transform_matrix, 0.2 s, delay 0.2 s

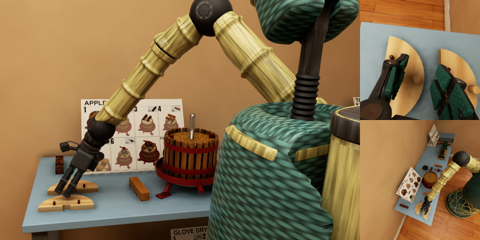R 731 249 54, 25 43 -87, 86 -52 -1, 50. Camera -387 574 591, 80 -54 -26, -55 -83 5
matrix: 0.452 0.857 0.247 0.731 0.744 -0.515 0.426 0.249 0.492 -0.008 -0.871 0.054; gripper: 0.050

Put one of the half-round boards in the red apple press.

matrix: 0.451 0.857 0.250 0.733 0.743 -0.516 0.426 0.254 0.494 -0.006 -0.869 0.045
